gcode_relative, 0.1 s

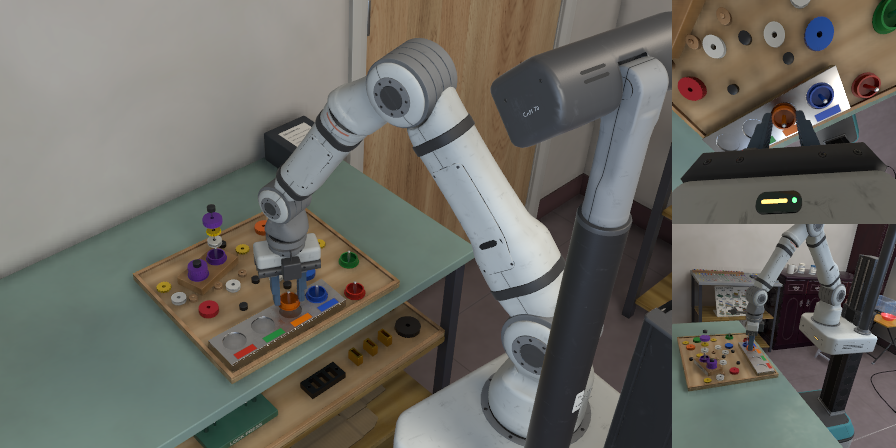R 521 154 63, 1 0 -100, -35 -94 0, 34. Base. Camera -476 750 1161, 64 -45 -63, -57 -82 0

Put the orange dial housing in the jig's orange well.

G91 G1 X0.1 Y0.8 Z-1.9 A0.0 B0.0 C0.0 S27.8
